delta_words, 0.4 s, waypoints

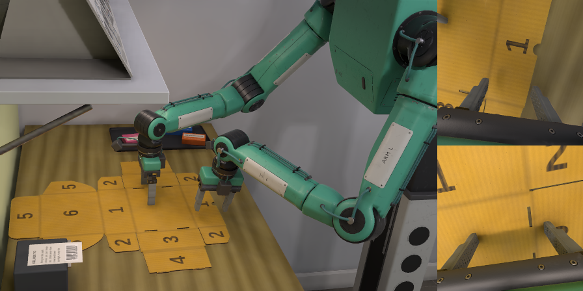R -130 848 1464, 0 100 0, -27 0 96, 109. L 55 821 1360, -17 97 15, 95 12 30, 70. Base. Camera 862, 4 42 91, 100 -9 0

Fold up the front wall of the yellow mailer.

R right 1 down 12 away 1 tipaway 1 open 1 L right 8 down 25 away 1 tipnear 9 ccw 6 tipright 6 B500500500
